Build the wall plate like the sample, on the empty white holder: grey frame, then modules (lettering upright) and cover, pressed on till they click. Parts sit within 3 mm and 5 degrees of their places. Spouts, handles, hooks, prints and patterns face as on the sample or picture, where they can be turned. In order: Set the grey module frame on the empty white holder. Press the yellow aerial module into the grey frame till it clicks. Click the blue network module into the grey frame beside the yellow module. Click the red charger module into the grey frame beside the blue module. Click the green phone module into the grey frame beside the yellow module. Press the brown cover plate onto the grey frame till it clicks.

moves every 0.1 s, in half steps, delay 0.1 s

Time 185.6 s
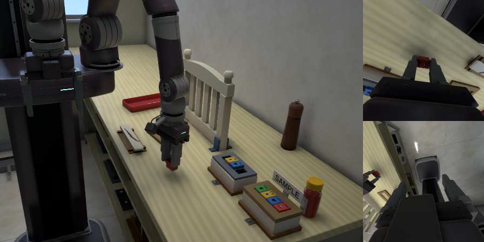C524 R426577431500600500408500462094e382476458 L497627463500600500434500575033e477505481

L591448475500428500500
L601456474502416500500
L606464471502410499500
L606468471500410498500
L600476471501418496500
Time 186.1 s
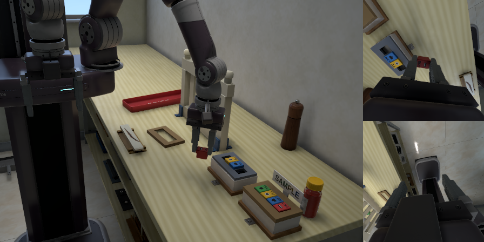C524 R427577431500600500408500462094e382476458 L523615456498600500401498512033e487506482

L591484475501430496500
L576496478499448498500
L558508484499468498500
L537518491500486498500
L516524496
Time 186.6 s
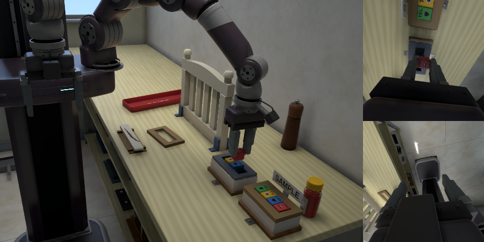C524 R427577431500600500408500462094e382476458 L544613450499600500407499463033e496517479

L500522498499500498500
L498516500
L498510500
L498506501
L496502501
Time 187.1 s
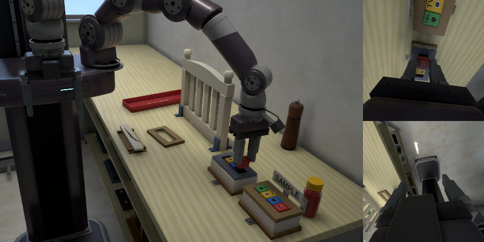C524 R426577431500600500408500462094e382476458 L545618449500600500407500462033e497520479

hold
hold
hold
L498502501
L500508502
L500510502
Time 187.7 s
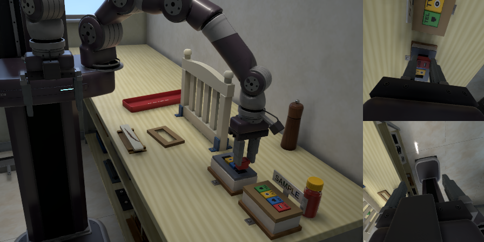C524 R426577431500600500408500462094e382476458 L545619449500600500407500462033e498521478

L498508501
L498508501
L498512501
L498514501
L498518501
